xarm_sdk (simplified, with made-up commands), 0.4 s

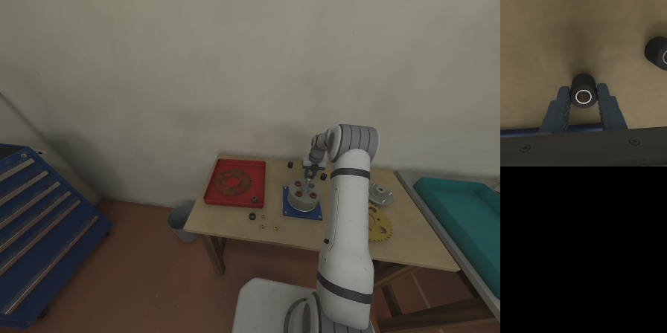R 706 -45 40, 0 0 -100, 2 -100 0, 29. Base. Head 10 42. Camera 7 165 703, 73 13 -67, 18 -98 0
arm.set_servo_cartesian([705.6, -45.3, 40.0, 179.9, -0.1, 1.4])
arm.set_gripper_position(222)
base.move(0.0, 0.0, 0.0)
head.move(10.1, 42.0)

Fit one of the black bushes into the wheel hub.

arm.set_servo_cartesian([677.9, -41.5, 116.8, 179.9, -0.2, -3.7])
arm.set_gripper_position(9)
head.move(10.0, 42.0)
